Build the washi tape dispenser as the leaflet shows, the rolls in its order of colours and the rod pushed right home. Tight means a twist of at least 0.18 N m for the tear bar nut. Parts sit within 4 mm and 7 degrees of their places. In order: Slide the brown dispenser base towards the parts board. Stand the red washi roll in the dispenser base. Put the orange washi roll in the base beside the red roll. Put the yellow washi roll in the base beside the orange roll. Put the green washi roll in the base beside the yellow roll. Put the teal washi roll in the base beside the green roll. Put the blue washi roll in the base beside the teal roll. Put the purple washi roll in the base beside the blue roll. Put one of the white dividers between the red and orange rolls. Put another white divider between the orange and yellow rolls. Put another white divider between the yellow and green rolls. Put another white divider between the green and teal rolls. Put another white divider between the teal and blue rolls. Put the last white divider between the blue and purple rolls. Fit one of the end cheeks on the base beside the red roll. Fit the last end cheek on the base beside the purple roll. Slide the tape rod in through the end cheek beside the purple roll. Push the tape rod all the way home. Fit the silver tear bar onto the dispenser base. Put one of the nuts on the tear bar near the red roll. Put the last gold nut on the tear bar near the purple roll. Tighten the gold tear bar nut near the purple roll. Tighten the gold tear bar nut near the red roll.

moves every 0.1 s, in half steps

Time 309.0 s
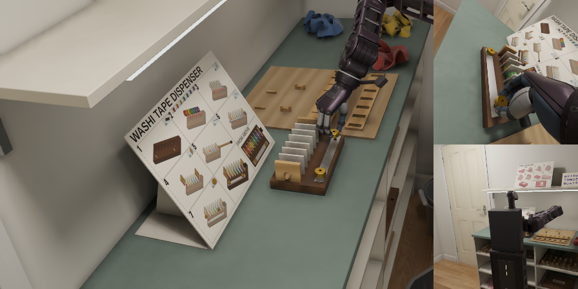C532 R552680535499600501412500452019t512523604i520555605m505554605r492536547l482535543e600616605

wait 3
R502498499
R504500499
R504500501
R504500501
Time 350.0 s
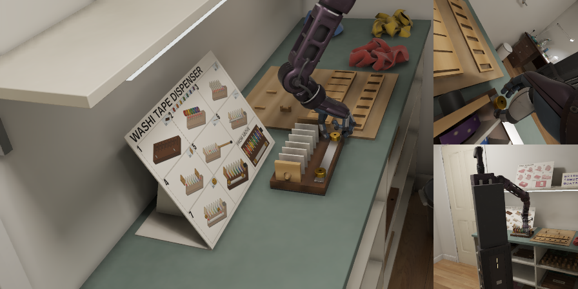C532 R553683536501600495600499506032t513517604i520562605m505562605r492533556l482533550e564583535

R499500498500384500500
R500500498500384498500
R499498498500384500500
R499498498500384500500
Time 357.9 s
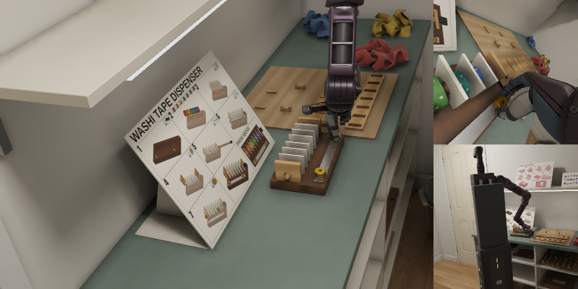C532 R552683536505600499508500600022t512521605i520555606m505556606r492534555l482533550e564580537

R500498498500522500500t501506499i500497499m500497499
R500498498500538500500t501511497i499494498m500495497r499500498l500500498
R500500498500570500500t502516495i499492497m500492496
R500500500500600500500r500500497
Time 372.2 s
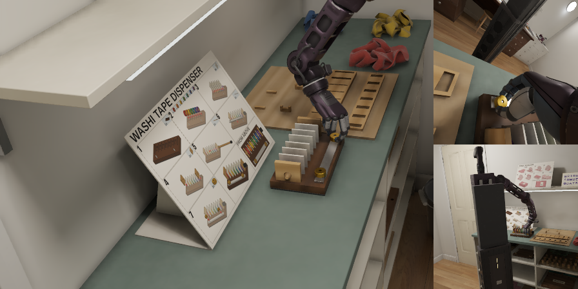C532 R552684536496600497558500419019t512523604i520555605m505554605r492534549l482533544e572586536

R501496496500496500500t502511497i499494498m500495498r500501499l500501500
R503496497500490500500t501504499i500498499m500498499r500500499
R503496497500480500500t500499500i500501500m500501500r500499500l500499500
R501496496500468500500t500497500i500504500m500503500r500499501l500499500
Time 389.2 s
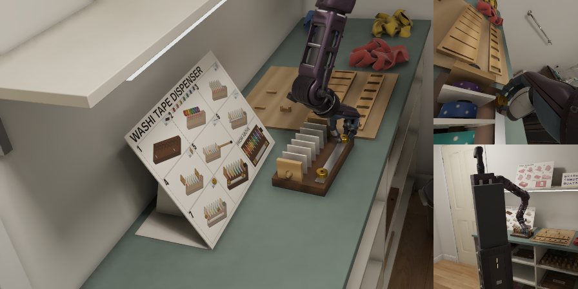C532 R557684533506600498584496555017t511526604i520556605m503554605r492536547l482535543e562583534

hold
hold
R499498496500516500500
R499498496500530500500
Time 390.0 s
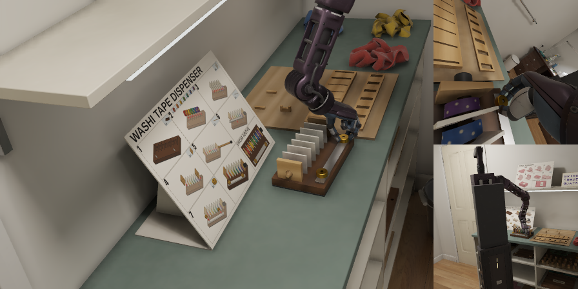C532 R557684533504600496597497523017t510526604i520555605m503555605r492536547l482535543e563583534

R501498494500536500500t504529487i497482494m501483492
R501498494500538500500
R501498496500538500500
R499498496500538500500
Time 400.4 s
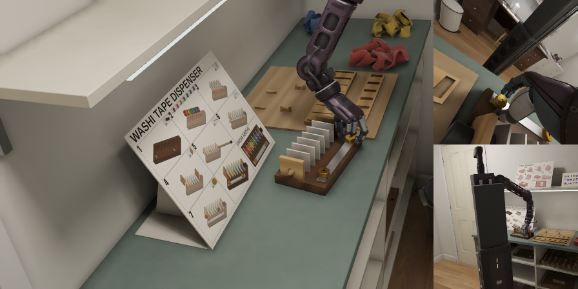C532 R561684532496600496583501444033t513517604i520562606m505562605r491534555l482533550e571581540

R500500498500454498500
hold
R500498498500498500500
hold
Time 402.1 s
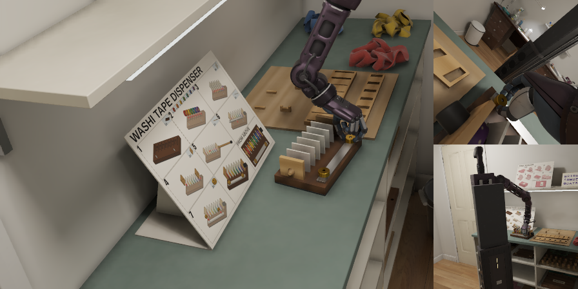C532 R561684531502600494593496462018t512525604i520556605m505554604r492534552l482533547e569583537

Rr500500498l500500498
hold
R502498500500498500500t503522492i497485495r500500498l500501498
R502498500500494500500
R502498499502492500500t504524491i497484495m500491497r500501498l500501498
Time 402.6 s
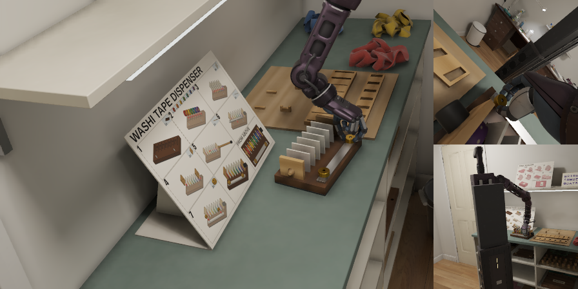C532 R561684531502600494594496465017t512525604i521556605m504553604r492533550l482534544e569583537

R502498499502490500500t504527488i497482494m500490496r500501498
R500498500500478500500t505530486i497481493m500488495
R500498500500464500500t505532485i497480493r500501499l500501499
R502498500500450500500t504531485i497479492
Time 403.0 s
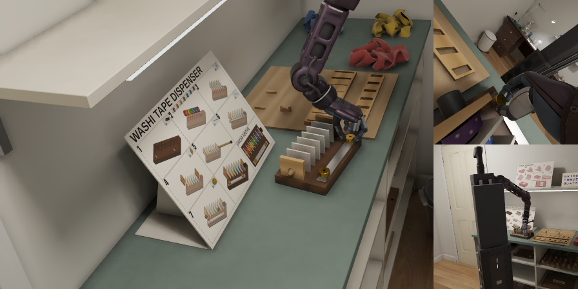C532 R561684531503600494599496484016t515525604i521556606m504551604r492535548l482535543e567583536

R502498500500440498500i496479492r500501499
R500498500500438498500
R500498498500436500500t501531485m500492496r500501499
R500498498500436500500t499527488i497479492m500494497
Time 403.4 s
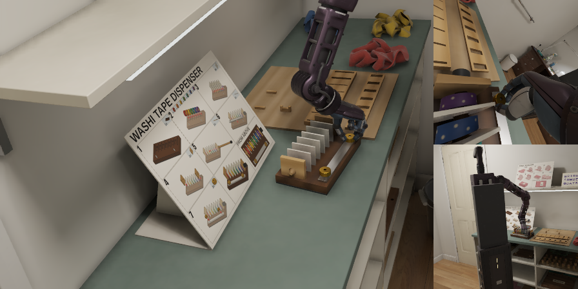C532 R561684532506600497595496531015t516526604i519557606m504550604r492536547l481535543e564583535

R500498498500436500500t498524490i498480493m501496498
R499498496500436500500t497521492i499482494m501497499
R499498496500436500500t498523491i499481493m501495498
R497500495500436500500t499522491
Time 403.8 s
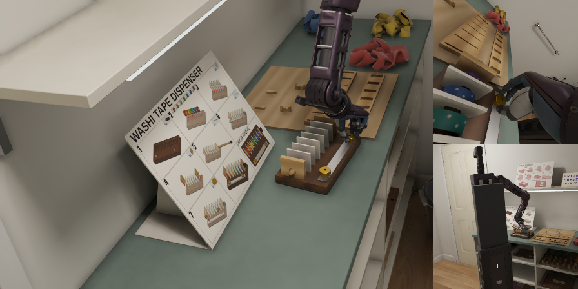C532 R561684532507600500570495571016t512526604i522556606m505553605r492536547l481535543e563582535

R498500493500436500500t502525489i496480493m500491496
R498500493500436500500t504528487i495479492m499489495
R498500493498440500500t506528486i495478491m499487494
R498498491498452501500
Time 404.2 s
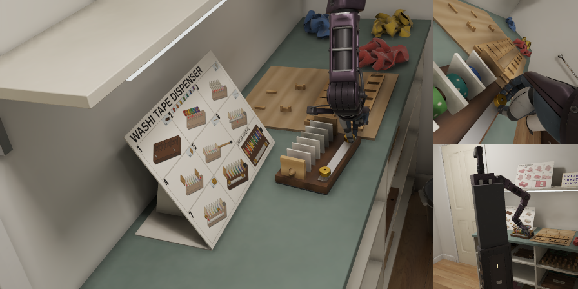C532 R561684532507600503531495595016t510527603i519557606m504553605r492536547l481535543e563582535

R498498491500466502500t506528487i497477491
R498500493500482500500
hold
hold
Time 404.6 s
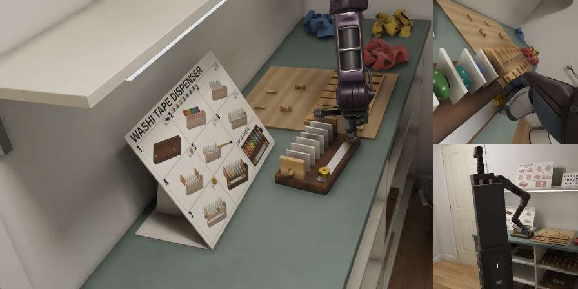C532 R561684532506600504520495598016t511527603i518558606m504553604r492536547l481535543e564583535

hold
hold
hold
hold
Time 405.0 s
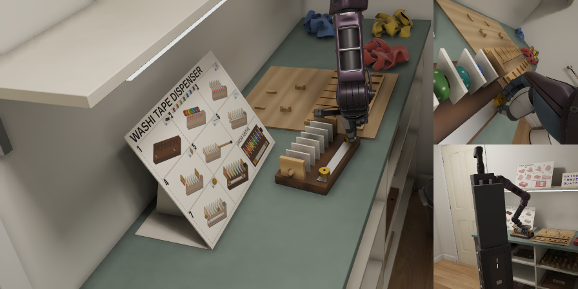C532 R561684532506600504520495598016t511527603i518558606m504553604r492536547l481535543e564583535

hold
hold
hold
hold
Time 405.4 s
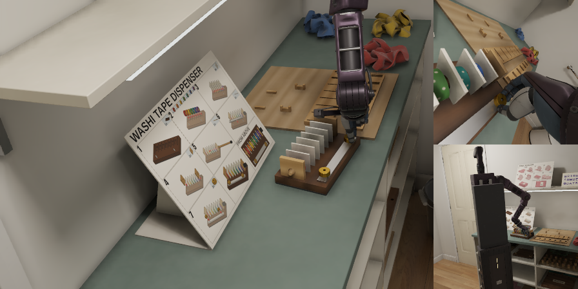C532 R561684532506600504520495598016t511527603i518558606m504553604r492536547l481535543e564583535

hold
hold
hold
hold
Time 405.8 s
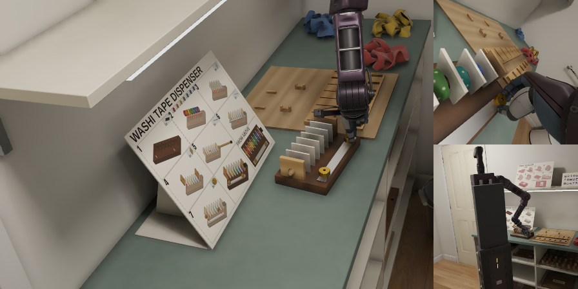C532 R561684532506600504520495598016t511527603i518558606m504553604r492536547l481535543e564583535

hold
R495498497494502500500t503520492i500482494m501492496
R492498498489502503500t501506498i500495499m500498499
R492498498t500499500i499501500m500501500
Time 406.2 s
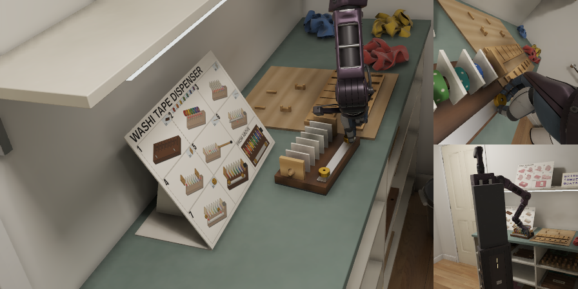C532 R561684532505600499520500598018t511526604i519558606m504554605r492536547l481535543e564581536

R494500499t500497500i498504500m500503500
Rt501494500i499505500m500505500
Rt501493500i501504499m501505500r500499501l500499501
Ri502500499m501505500r500498505l501498504
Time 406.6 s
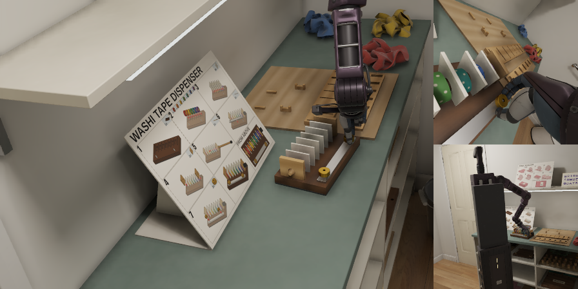C532 R560684532505600499520500598028t511521604i518563606m504559605r492536547l481535543e564581536

Rt501498501i502498500r500499504l500499503
Rm501500500r500499506l501499505
Ri500498500
Rr500500504l500499503
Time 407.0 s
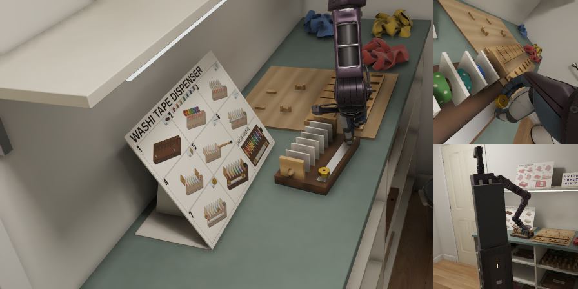C532 R560684532505600499520501598030t512518605i520560605m505561605r492534554l482533548e564581536

Rr500500502
R502498500l500500501
hold
hold
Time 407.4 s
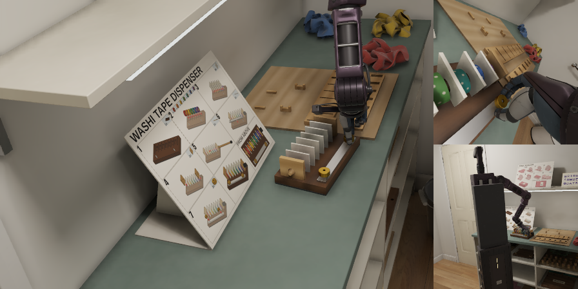C532 R560684532505600498520501598029t512518605i520560605m505560605r492534555l482533550e564580536

hold
hold
hold
hold
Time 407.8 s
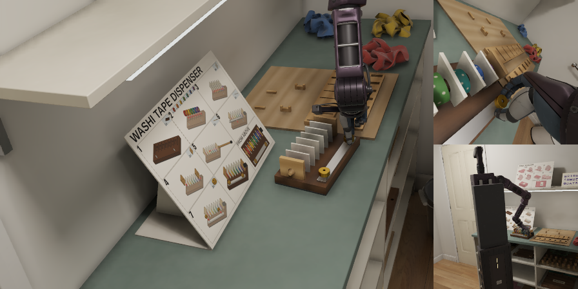C532 R560684532505600499520500598029t512518605i520560605m505560605r492534555l482533550e564580536

hold
hold
hold
hold
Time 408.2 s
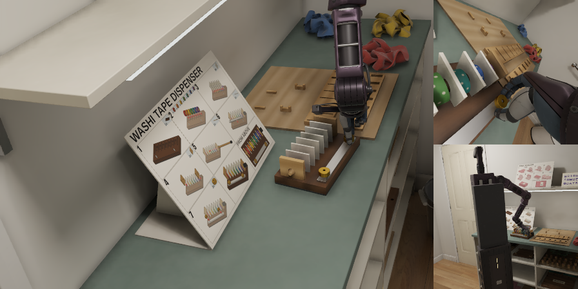C532 R560684532505600499520500598029t512518605i520560605m505560605r492534555l482533550e564580536

hold
hold
hold
hold
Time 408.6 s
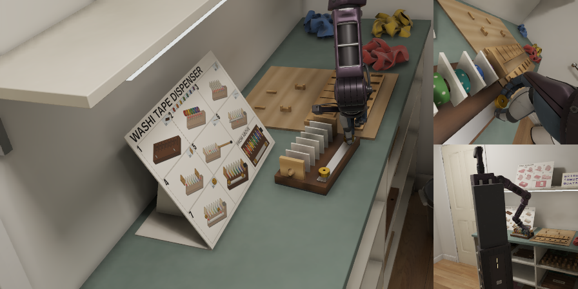C532 R560684532505600499520500598029t512518605i520560605m505560605r492534555l482533550e564580536

hold
R499500498504502499500t500509500i500492500m500493500
R499500498509504496500t501505499i500498500m500499500
R499500496507506498500t502517495i499492498m500493498r500500498l500500499
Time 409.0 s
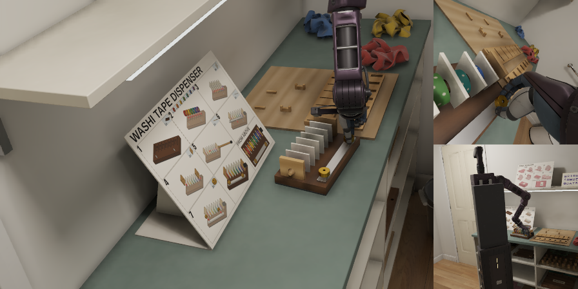C532 R560684532506600502522496597022t512523604i520557606m505558605r492534555l482533550e564582535

R499500496502510499500t503528488i498487495m499488494l500500498
R499500498500518500500t504534483i498481493m499482492r500500497l501500498
R500500500500524500500l501501498
R500498500500530500500t505533483i498480492m500482492r500500498l501501498
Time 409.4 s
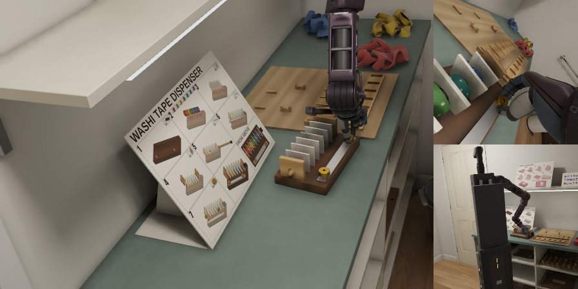C532 R560684532507600502536496593017t512526603i521556605m504556604r492534552l483533547e563582535

R500498500502536500500i497481493r500500498l500500498
R500500500502538500500r500500498l500500498
R500498498500536500500
R502498499500522500500r500500498l500500498
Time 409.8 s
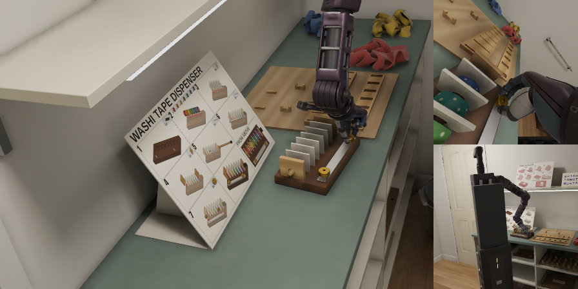C532 R560684532507600500559496580017t510526603i521555605m505556604r492534550l482534545e563582535

R502500499500508500500
hold
Rt509533483r500501499l500501499
hold
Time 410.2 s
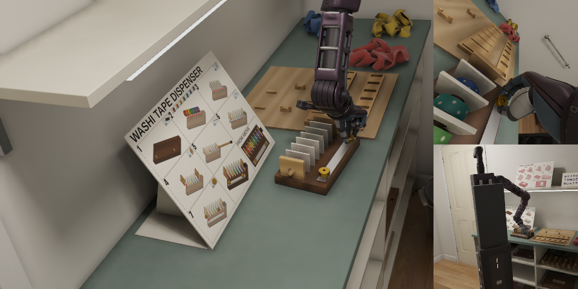C532 R560684532507600500561496579017t511526604i521555605m505556604r492534548l482534543e563582535

hold
Rr499501499l500501499
Rt512533483
Rt514533483
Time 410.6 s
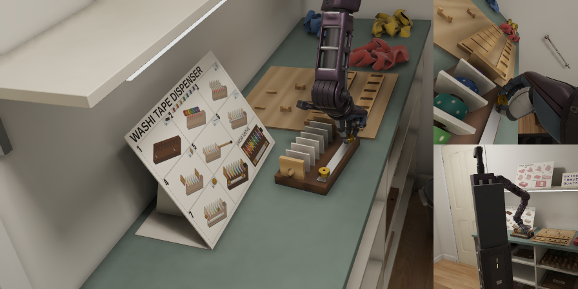C532 R560684532507600500561496579017t517526604i521555605m505555604r491535547l482535543e563582535

Rt513532483
Rm500486494
Rt498529485m500490495
Rt489525488i497482493m501495497
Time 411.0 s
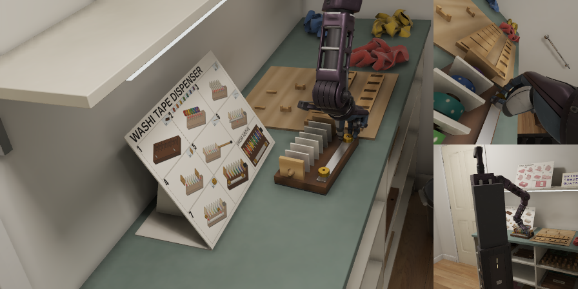C532 R561684532507600500560496580009t532531601i520555605m504549602r491535547l482535542e563583535

R494496499
hold
hold
hold
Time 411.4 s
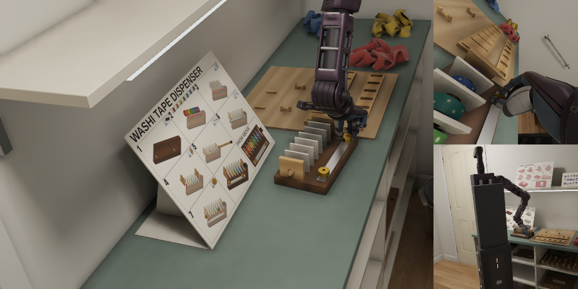C532 R560684532507600500561496579010t531531601i520557605m504550603r491535547l482535542e563582534

hold
Rt495518492i498485495m501496498
Rt496506498i499495499m500499499
Rt500499500i500501500m500501500
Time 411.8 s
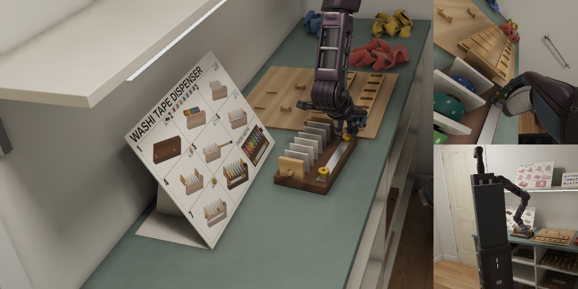C532 R560684532507600500561496579011t531530601i519557605m504551603r491535547l482535542e563582534

Rt500497500i500503500m500503500
Rt500495500i500505500m500504500
R500498498t494487502i500508500m500510501r500499504l500499503
Rt488487503i500505500m501510502r500499503
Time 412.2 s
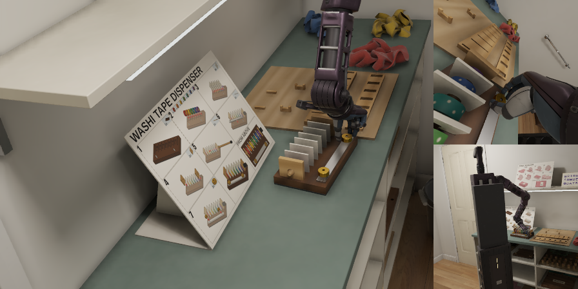C532 R560684532507600500561496579027t528521603i519564605m504558604r491534549l482535544e563582535

Rt488491503i501500500m501506502r500499506l501498505
Rt489497501l500500503
Rt492500500i500498500
Rr500500502l500500501
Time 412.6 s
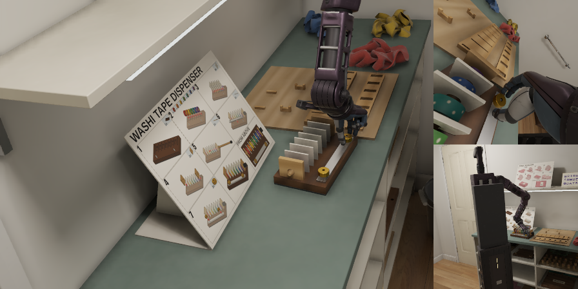C532 R560684532507600500561496579034t515516604i520563605m505562605r491534554l481534548e563582535

Rt497500500l500500501
hold
Rr500500501l500500501
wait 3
Rl501499501
hold
hold
R500498500497472503500t500504500i500498500m500498500
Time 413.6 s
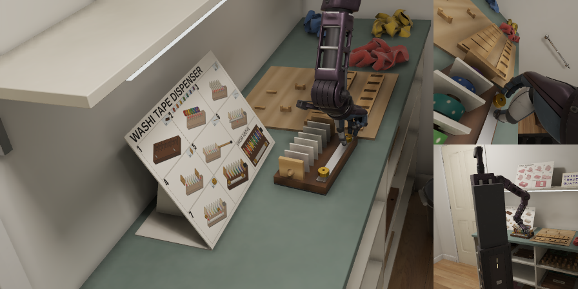C532 R560684532507600500561496579034t513516604i520563605m505562605r491534556l482533550e563582535

R498498501493444504500t501514497i500493499m500493498r500500498l500500498
R498498500495434503500t500507499i500497500m500496499r500500499l500500499
R496500499498438501500t499497500i500501500m500501500r500500501l500500501
R498500500500462500500t499493501r500500501l500500501
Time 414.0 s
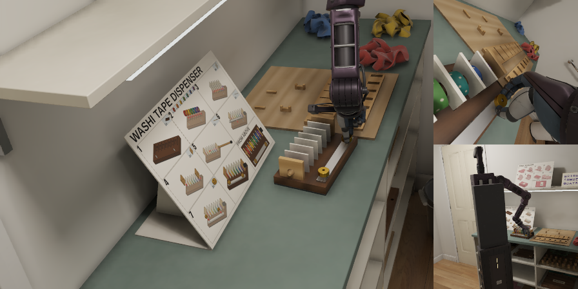C532 R559684533505600499521500598024t513523603i520560605m505558604r492534555l482533549e564581536

R499498498500486500500t499494501i500501500m500503501
Rt500498500
hold
R500500498t500501500
hold
